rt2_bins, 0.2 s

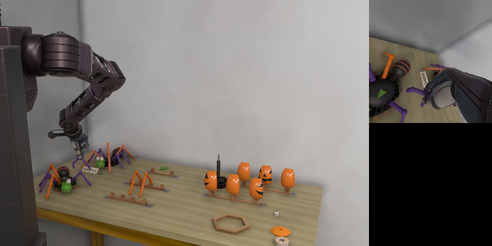R 554 -72 114, 0 -21 -98, 99 14 -3, 5, tips 13 30 105, 21 49 106, 5 48 105, -9 36 48, -18 35 43. Base. Camera -887 -440 611, 97 -4 -24, -4 -100 0

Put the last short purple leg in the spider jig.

0 129 132 118 129 127 158 255 128 128 128 128 127 128 128 128 128 128 128 128 128 128 128 128 128 128
